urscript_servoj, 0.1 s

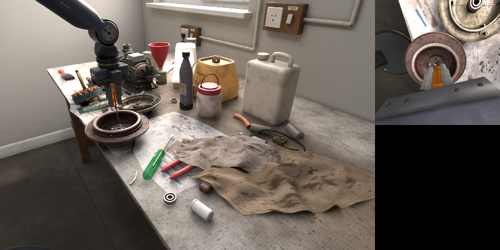R joints -5 56 74 0 49 89, 582 50 127, 0 0 -100, 99 11 0, 19. Torso joints 570. Base. Camera 348 -702 461, 50 71 -49, 82 -58 0
servoj([-0.0930, 0.9837, 1.2937, 0.0022, 0.8591, 1.5491])
rq_move(211)
set_torso([0.570])
set_base([0.000, 0.000, 0.0000])

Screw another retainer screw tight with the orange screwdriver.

servoj([-0.0906, 0.9837, 1.2922, 0.0038, 0.8632, 1.0267])
rq_move(255)
